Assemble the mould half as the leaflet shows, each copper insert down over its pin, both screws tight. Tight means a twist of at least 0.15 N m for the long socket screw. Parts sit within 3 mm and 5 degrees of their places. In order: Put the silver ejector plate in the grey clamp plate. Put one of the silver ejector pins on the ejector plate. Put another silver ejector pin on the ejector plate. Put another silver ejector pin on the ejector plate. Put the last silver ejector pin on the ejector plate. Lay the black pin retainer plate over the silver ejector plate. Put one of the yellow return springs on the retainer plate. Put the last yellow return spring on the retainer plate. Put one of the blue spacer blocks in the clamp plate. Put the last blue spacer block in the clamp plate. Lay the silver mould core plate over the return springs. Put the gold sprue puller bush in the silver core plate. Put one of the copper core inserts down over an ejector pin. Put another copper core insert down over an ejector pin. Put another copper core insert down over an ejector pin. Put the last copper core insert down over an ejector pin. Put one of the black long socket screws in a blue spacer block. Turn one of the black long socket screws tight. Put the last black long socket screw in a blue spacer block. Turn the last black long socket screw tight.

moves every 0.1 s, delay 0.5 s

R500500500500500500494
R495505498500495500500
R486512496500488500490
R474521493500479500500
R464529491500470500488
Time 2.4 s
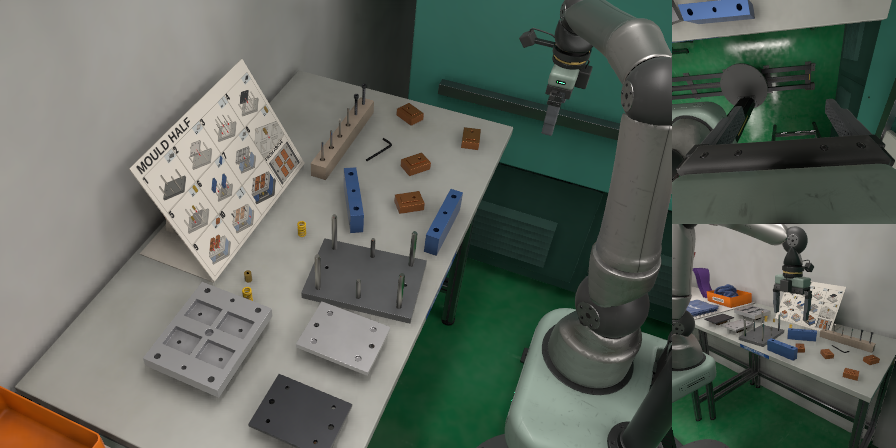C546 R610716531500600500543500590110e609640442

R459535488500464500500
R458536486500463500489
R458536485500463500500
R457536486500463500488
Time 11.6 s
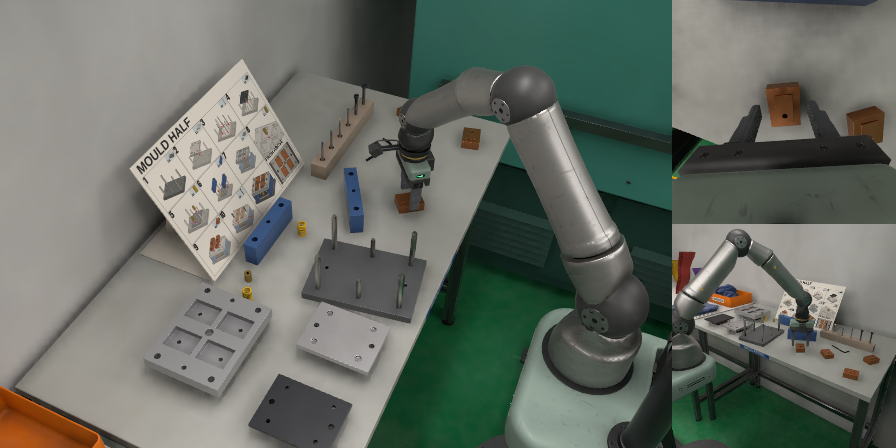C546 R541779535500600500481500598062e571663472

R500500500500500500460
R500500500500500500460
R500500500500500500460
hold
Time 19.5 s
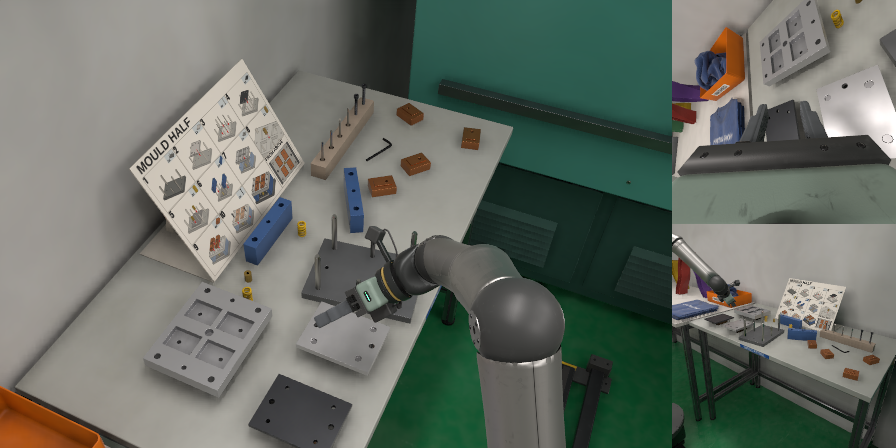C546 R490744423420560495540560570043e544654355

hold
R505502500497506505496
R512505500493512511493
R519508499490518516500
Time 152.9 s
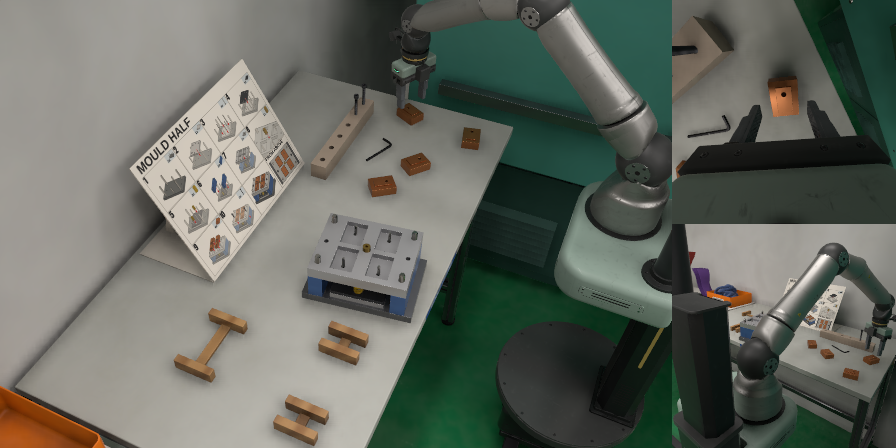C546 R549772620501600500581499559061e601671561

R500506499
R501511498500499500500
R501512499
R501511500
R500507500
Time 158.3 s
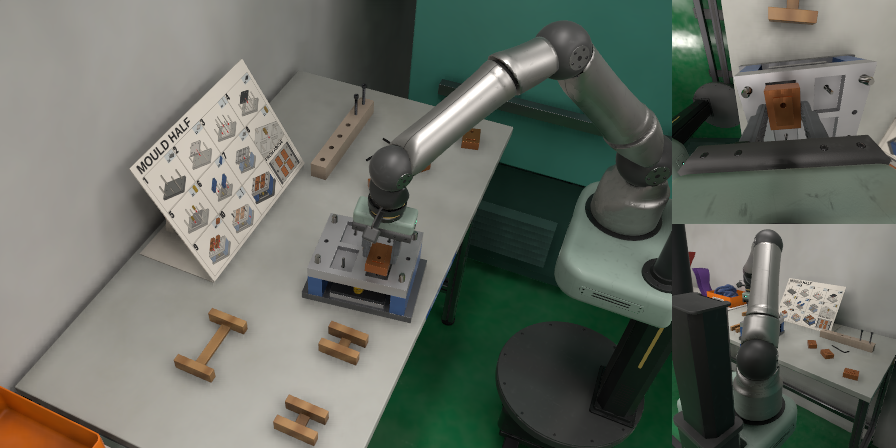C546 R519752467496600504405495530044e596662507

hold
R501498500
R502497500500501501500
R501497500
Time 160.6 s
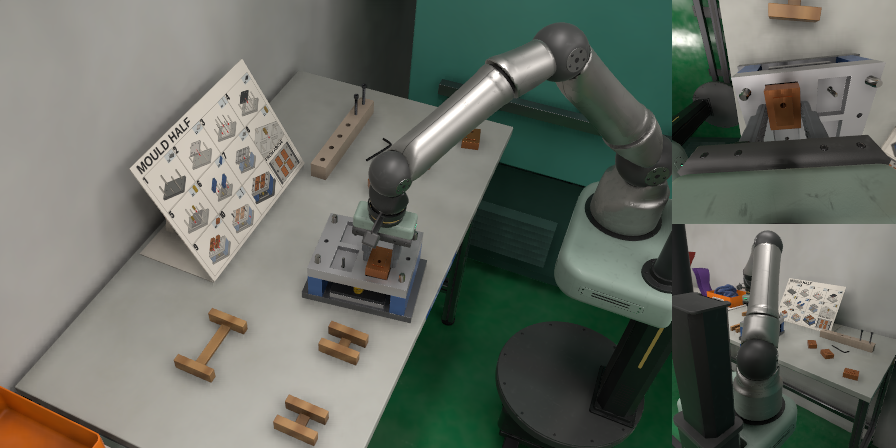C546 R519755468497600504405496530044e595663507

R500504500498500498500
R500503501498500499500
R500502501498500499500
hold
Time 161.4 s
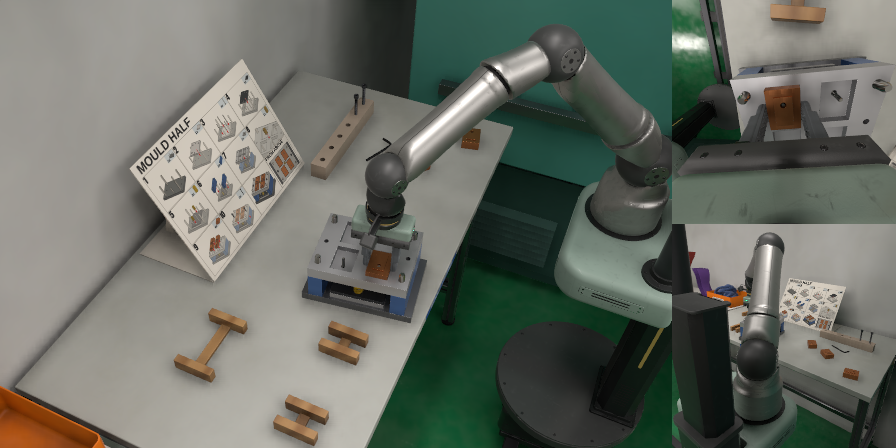C546 R519758468500600500405500530044e593665508

hold
R500500500500500500510
R500500500500500500508
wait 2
R500497500
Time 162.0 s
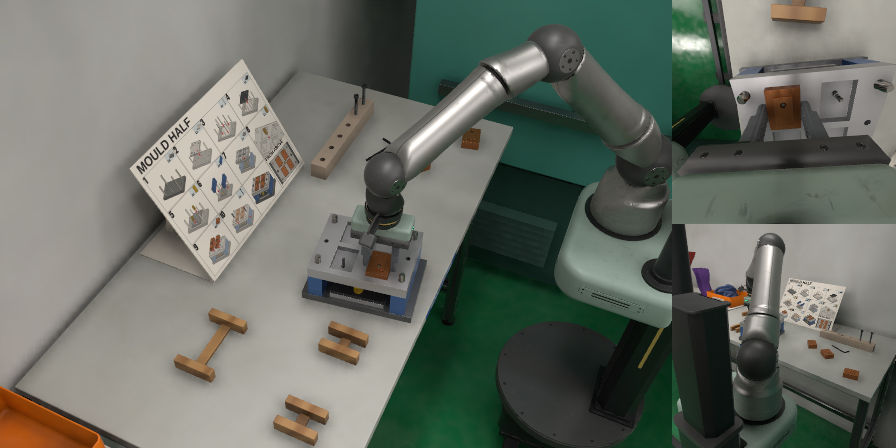C546 R519758468500600499405500530044e593665508

R501487501
R505480509
R514481527
R522488543500499500503
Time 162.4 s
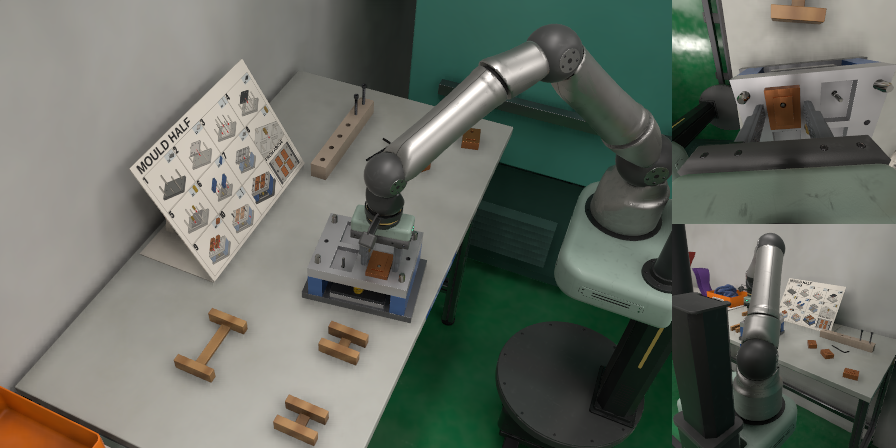C546 R519758468500600499405500530052e593665508

R527496552
R529502554500499500500
R529504555
R529504556500499499500
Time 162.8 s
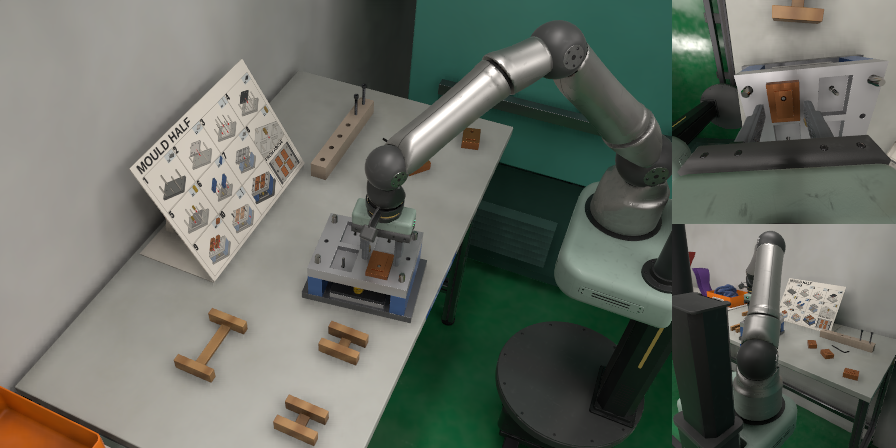C546 R521752471500600499405500530052e598660512

R529504556
R529504555501499500503
R529504555501499500500
R528504555500499499500
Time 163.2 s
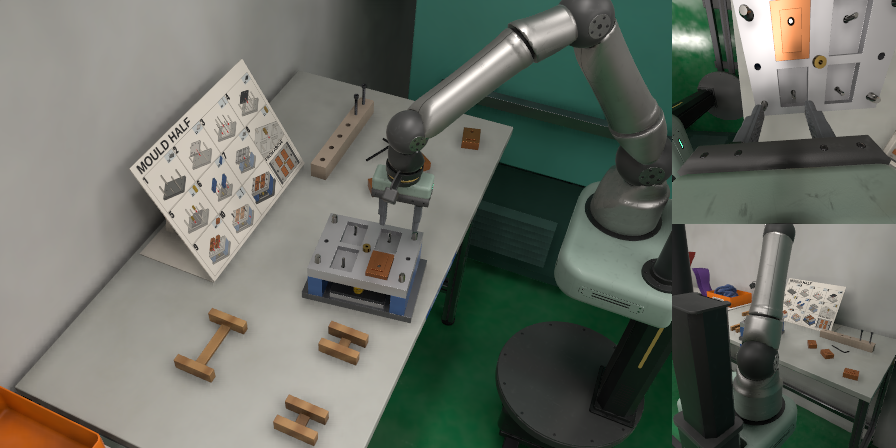C546 R533751493499600499404500528055e611650522

R527504556500499499500
R525503557501499500500
R524503557501499500500
R524504558501499500503
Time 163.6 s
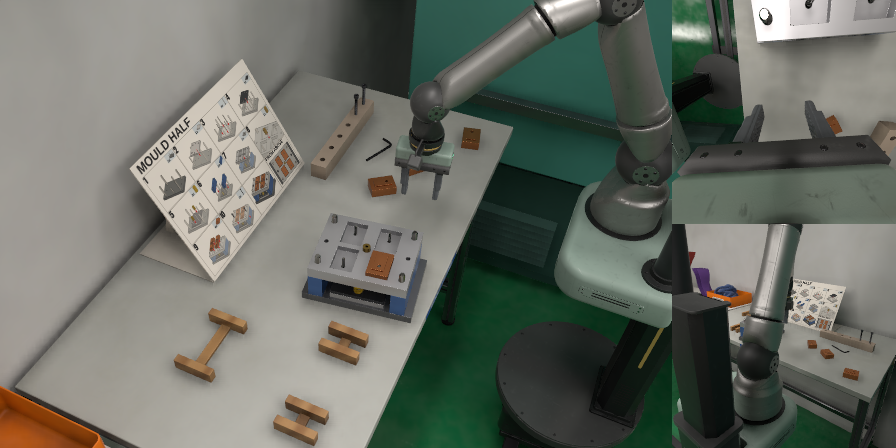C546 R544752515500600499404500527058e621646526

R526504557
R529504555500499499500
R531504554
R532505553
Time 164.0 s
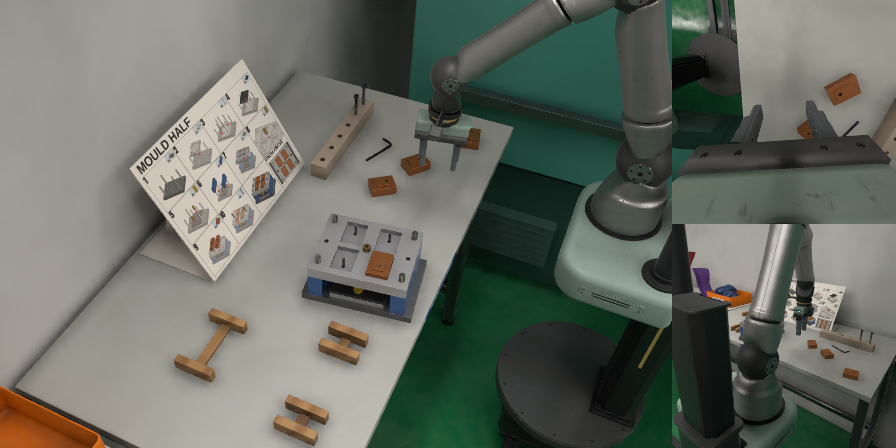C546 R558754543500600500403500525058e631643532

R534507551501499500500
R531515546
R523529537
R514537526
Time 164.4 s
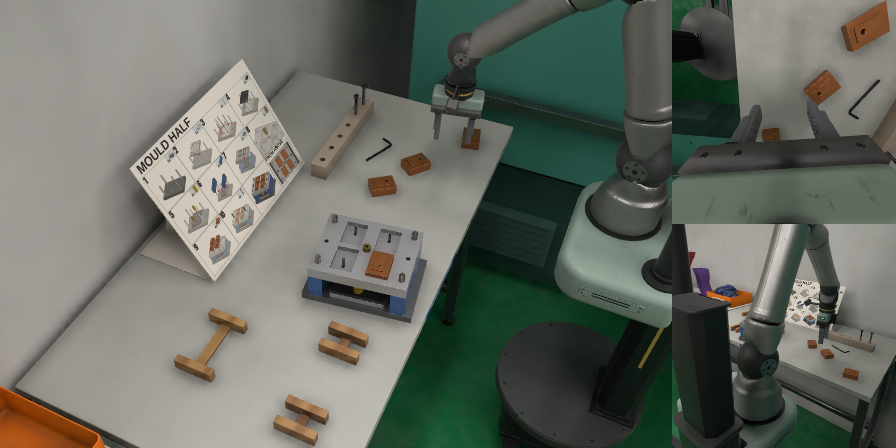C546 R568756565500600500403500524061e635643536

R507533513
R502523503
R500511500
hold
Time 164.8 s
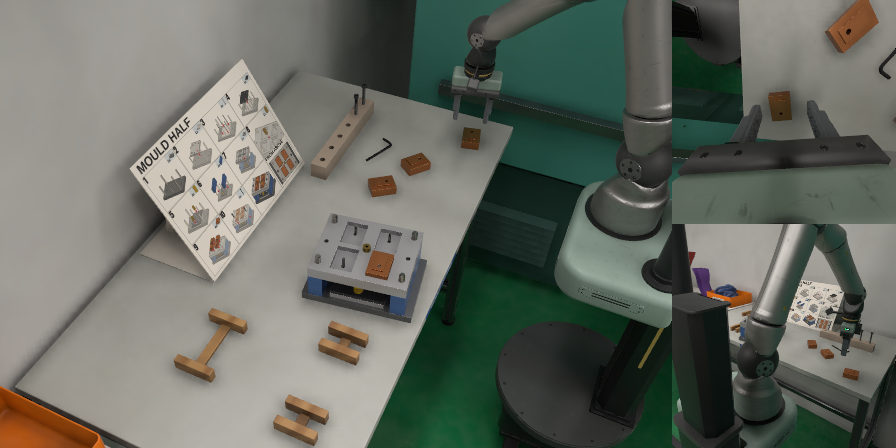C546 R582760587500600500403500523061e637644543

hold
hold
R499505500500499500500
R499511499500498500500
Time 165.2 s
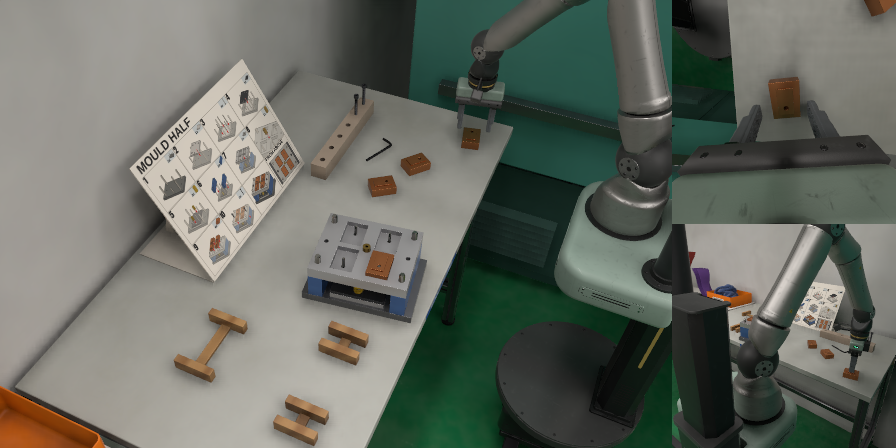C546 R586773594500600500403500523061e632649553

R499513499
R499510500
R499507500
R500504500500500500460
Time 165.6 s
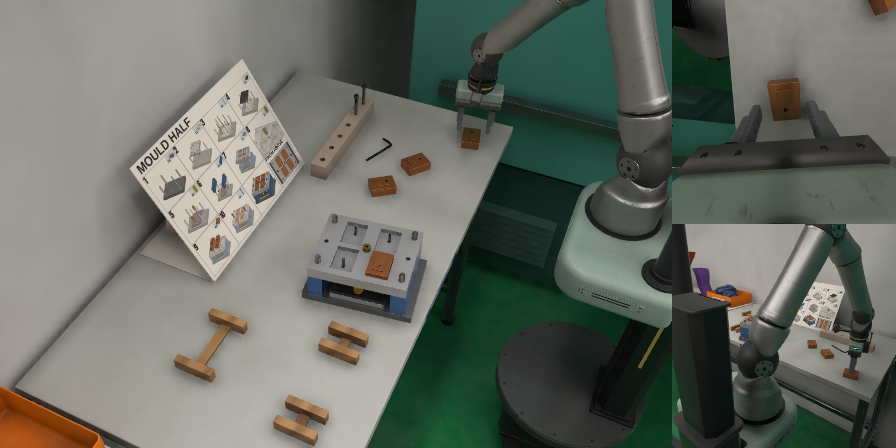C546 R586774594500600500403500523061e632649553

R501501500500500500460
R500500500500500500460
R500500500500500500490
R500498500500500500490
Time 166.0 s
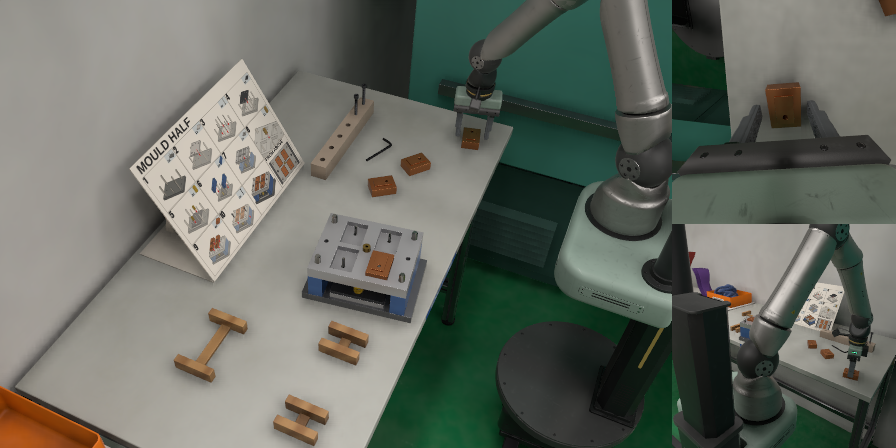C546 R586779594500600500402500521061e630651555

R499488498500500500490
R496477493
R487473477500501501500
R477475460
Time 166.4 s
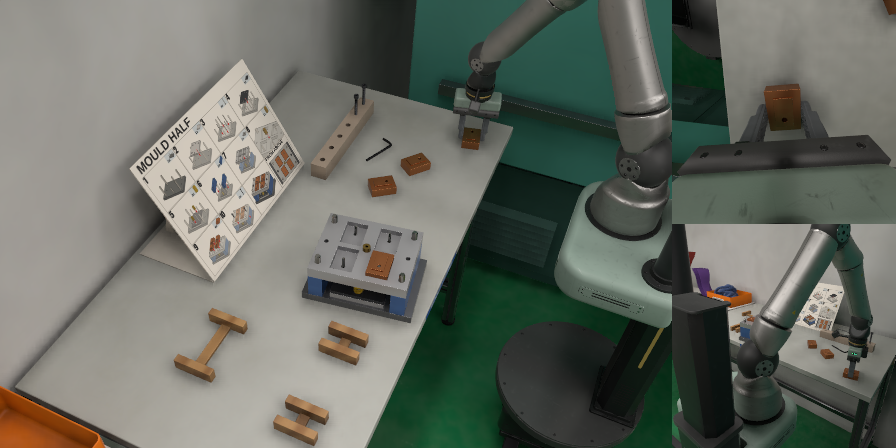C546 R586780594501600500402501521044e629651556

R471479450500501501500
R470484447
R469486446499501501500
R469485445
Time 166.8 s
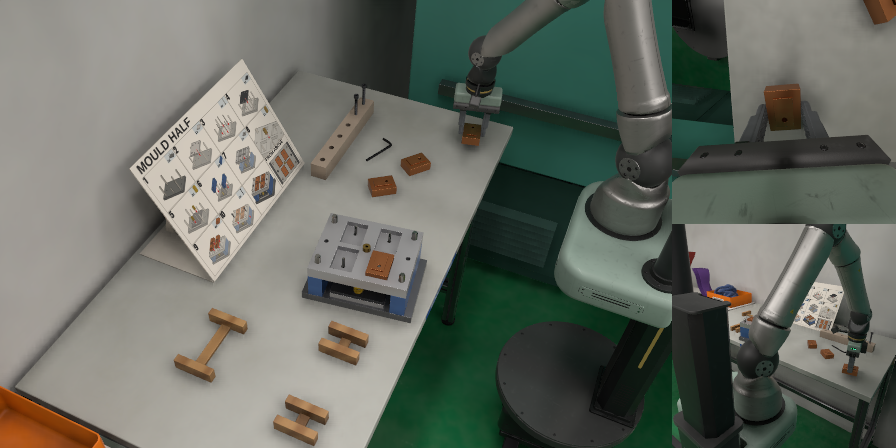C546 R583772589500600500402500522044e632648550

R469484445499501501500
R470485446499502501500
R469486446
R469485446500501501500
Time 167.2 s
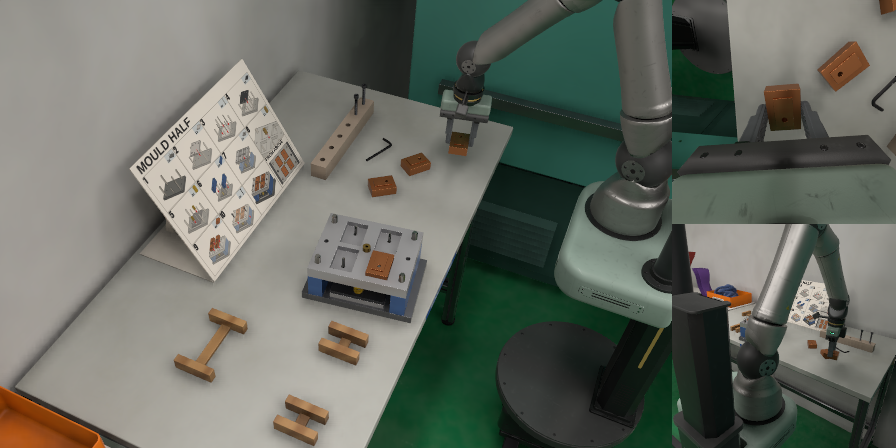C546 R570765566499600500403499523044e631645539

R469485445500501501500
R470485446499501501500
R470485446499501501500
R470486446499502501500
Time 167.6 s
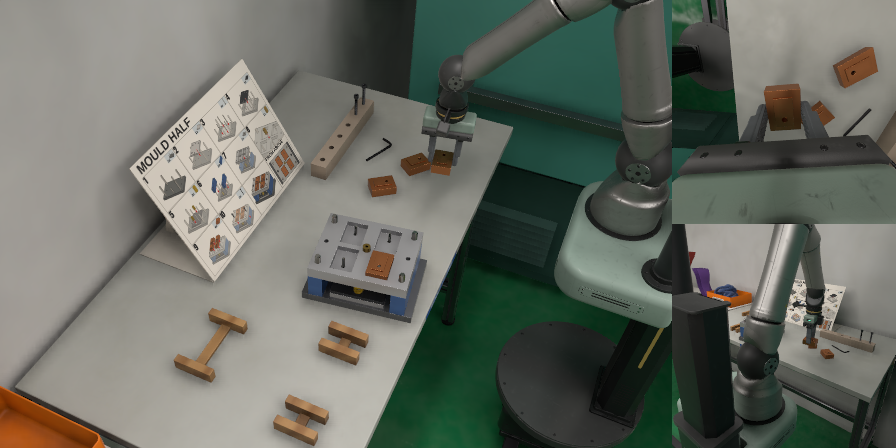C546 R557759542498600499403498525044e628644532

R469485445
R469485446500501501500
R470487448500501501500
R473491452499501501500
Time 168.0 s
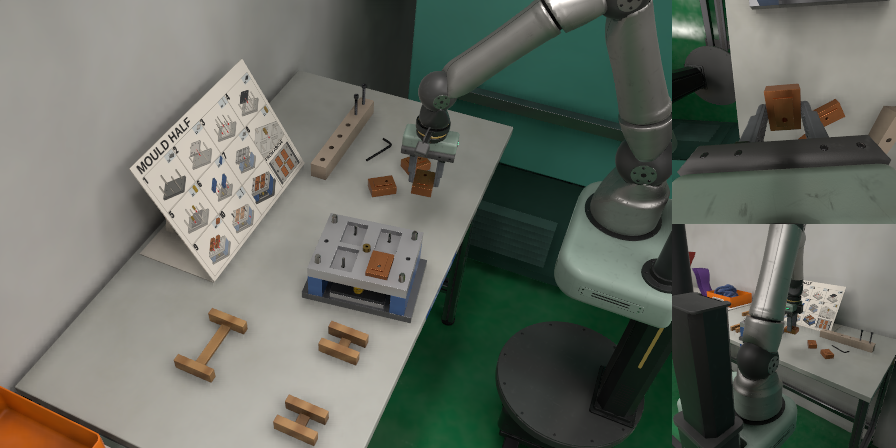C546 R545753521497600499404498527044e623645528

R482502468
R492512485
R498510496
hold
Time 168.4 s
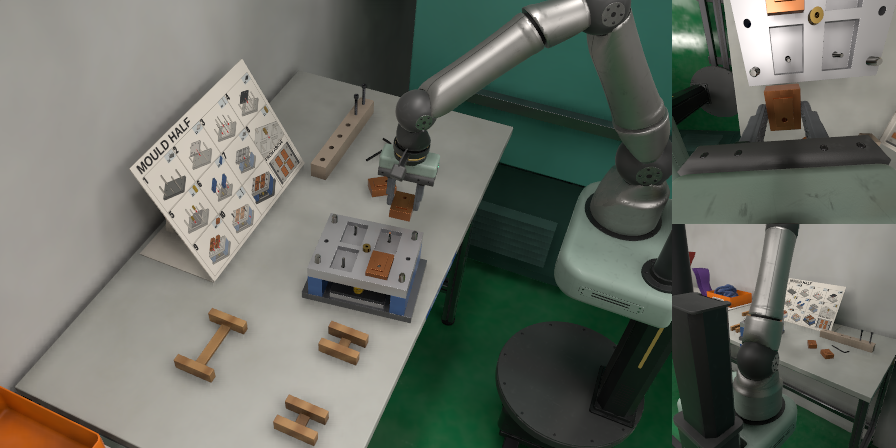C546 R529747494496600499404497529044e610651520

hold
hold
hold
R501499500
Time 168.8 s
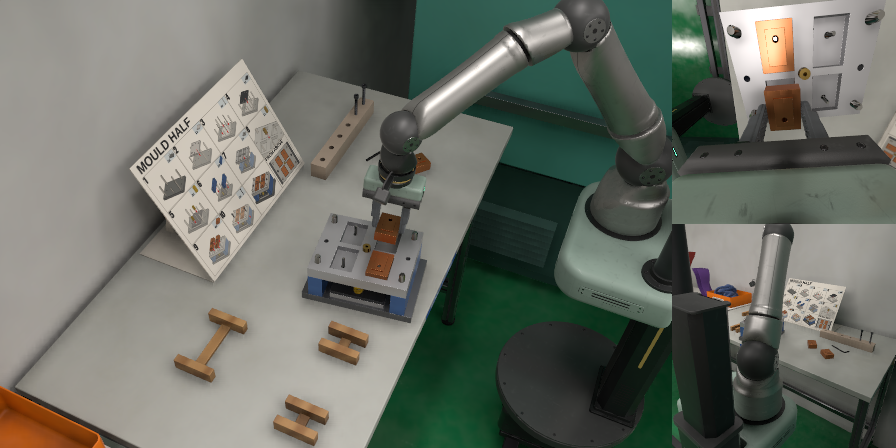C546 R524750485496600498405496530044e604655517

R502501499500500501500
R502502499
R501503500
R500504500
R500504500
R500504500
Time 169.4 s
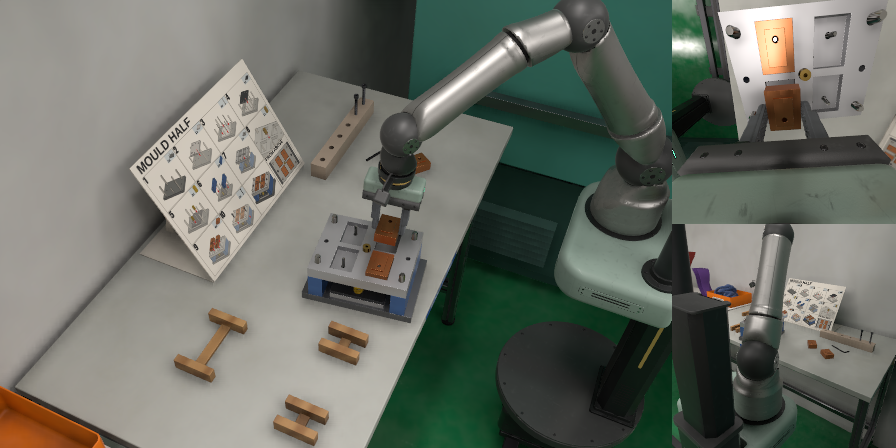C546 R524750485495600498405496530044e604655517

R500504500
R500503499
R500502500
R501500501
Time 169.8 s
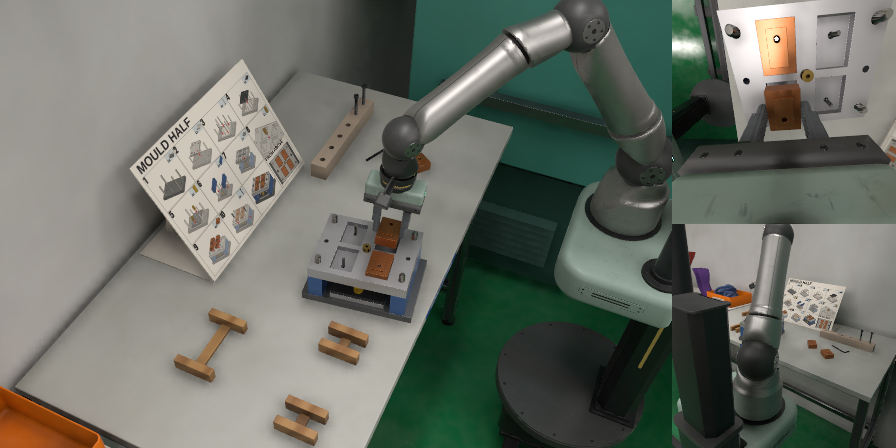C546 R525752485495600498405495530044e604655517

R502499501
R501500501
R501501501501500499500
R500503501501501498500
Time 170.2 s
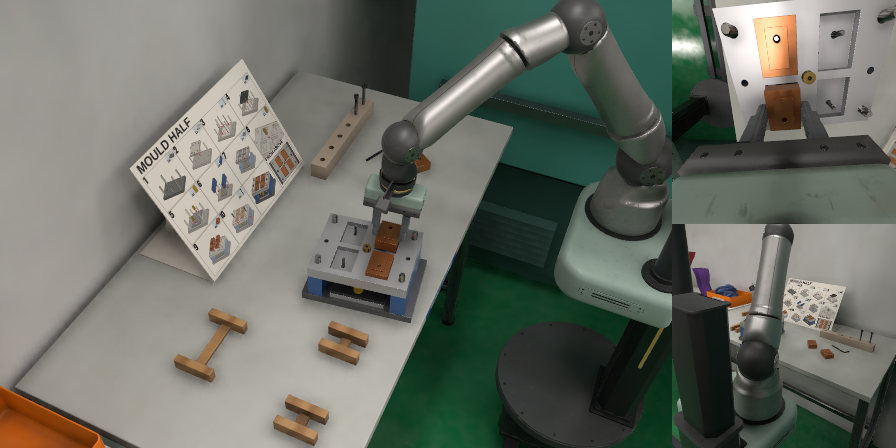C546 R525755485495600498405496530044e603656517

R500504500501501497500
R500504500501500497500
R500505500501500497500
R500503500501500498500
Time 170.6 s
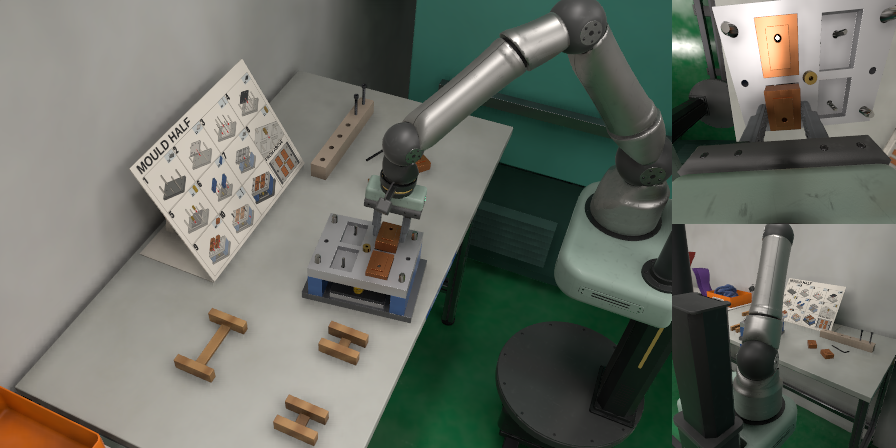C546 R525755485494600498405495529044e603656517

hold
hold
R500498500
hold
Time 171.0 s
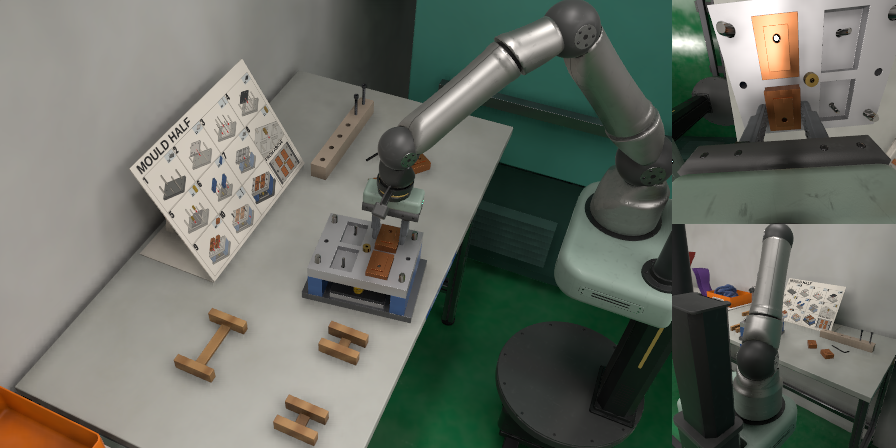C546 R525757485498600500405498530044e600658516

hold
hold
R500500500500500500510
R500500500500500500508
hold
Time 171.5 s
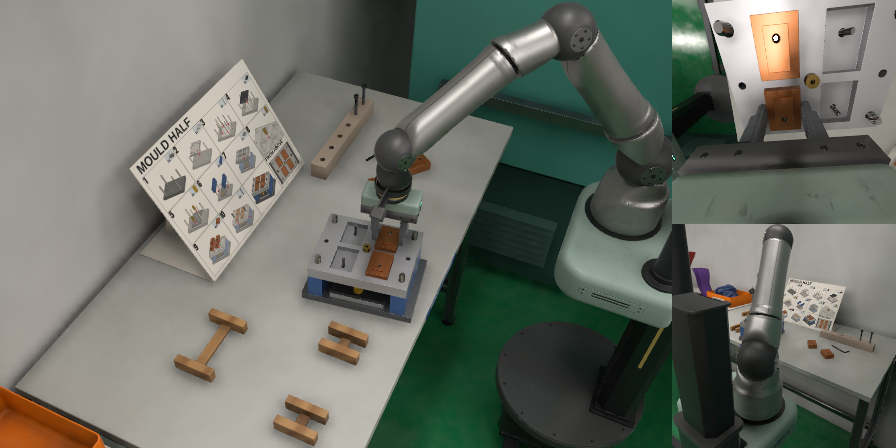C546 R525758485500600500405500530044e599659516

hold
R501497500
R501489501
R502483507500502500500
R506485525500507500500
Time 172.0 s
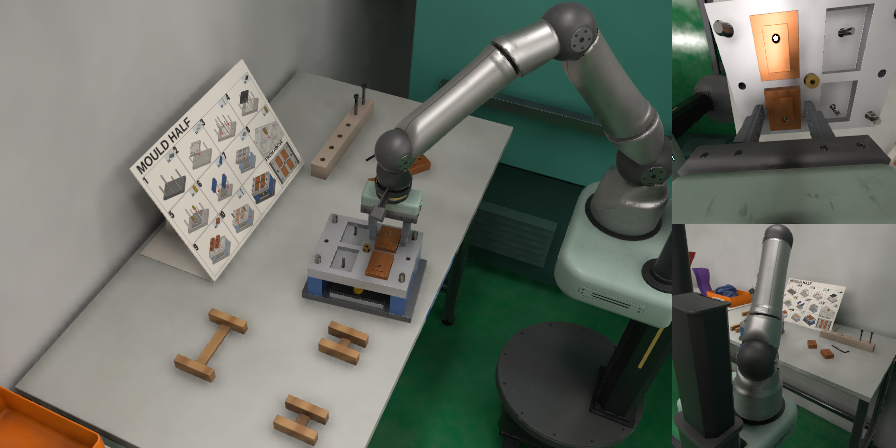C546 R525758485500600500405500530052e599659516

R511493542500512500503
R514503552500515500500
R515511555500516500500
R515513556500515499500
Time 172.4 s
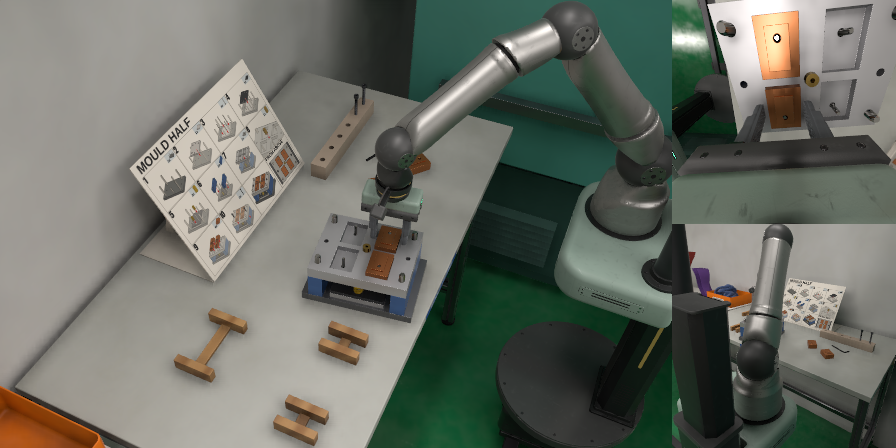C546 R525755485500600500405500530052e601657516

R516513556500515499503
R516513556500516500500
R515513556500516500500
R515513556500516500500
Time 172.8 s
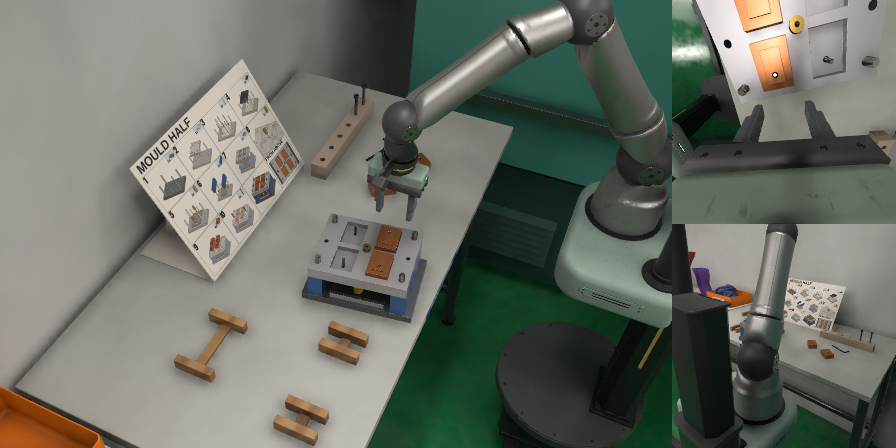C546 R529753501500600500411499545055e607653521

R516513556500516500503
R516512556500515500500
R515513555500515500500
R514515552501515500500
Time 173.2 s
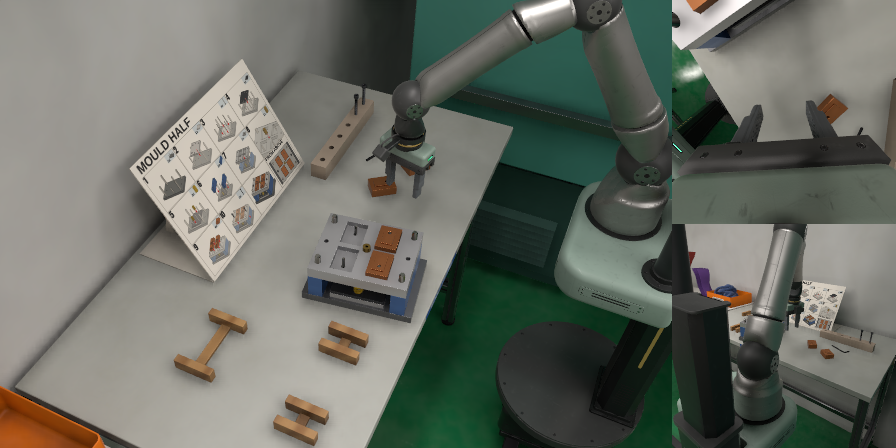C546 R536759526500600500424500565058e612651529

R512517544501512499500
R507519525500507500500
R503518510500503500500
R501510502
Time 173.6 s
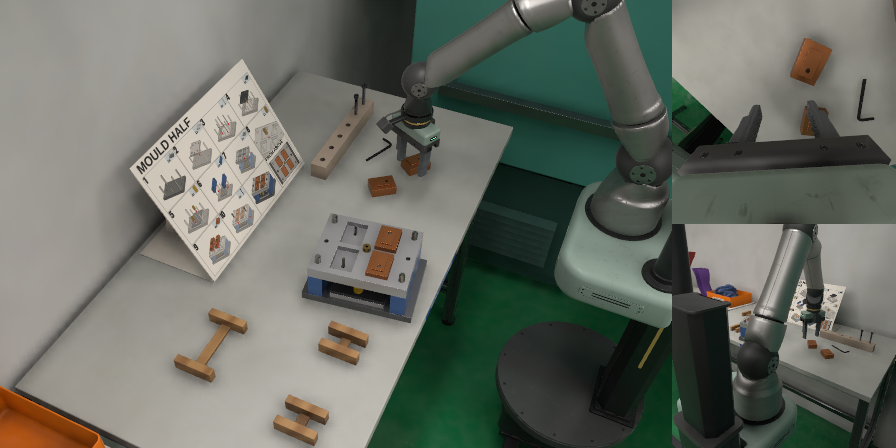C546 R543764550500600500442500581061e614651536

hold
hold
hold
R500505500
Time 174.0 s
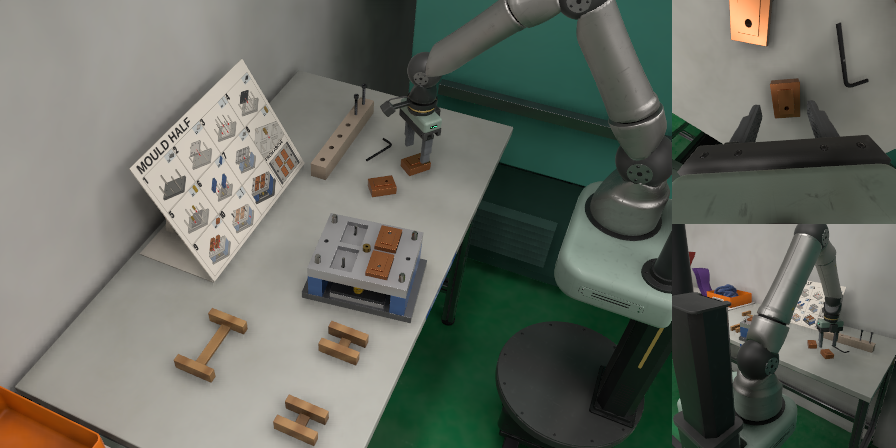C546 R548773569500600500457501590061e611655544

R500510500
R500512500
R500510500
R500506500
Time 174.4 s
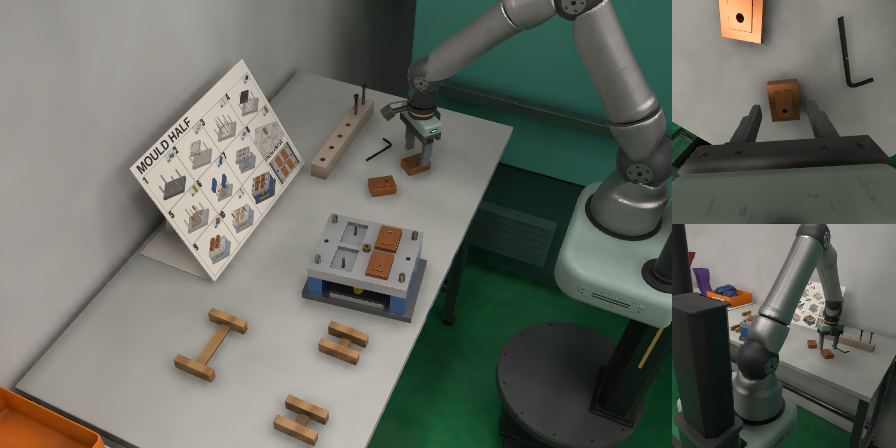C546 R548774569501600500457500590061e611655544

R499503500500499501460
R500501500500499501460
R500501500500500500460
R500500500500500500490
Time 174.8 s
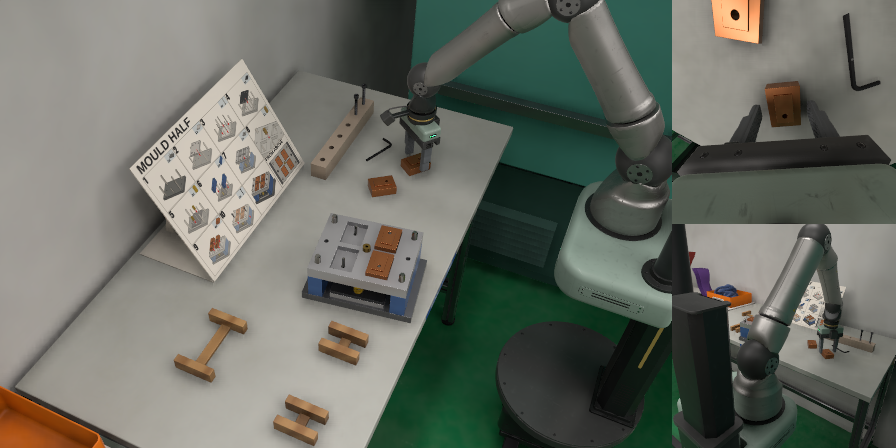C546 R548779569501600500457500590061e609657545

R500498500500500500490
R500489500500500500490
R500475500500501500500
R498457497500503500500
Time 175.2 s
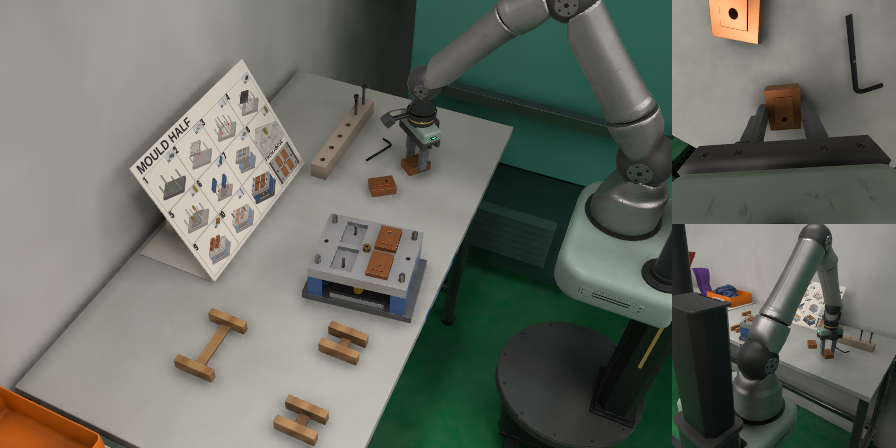C546 R548780569500600500457500590044e608657546

R495447490500507500500
R487454474501517500500
R479469458501528500500
R475483449501534500500
R474489447501537500500
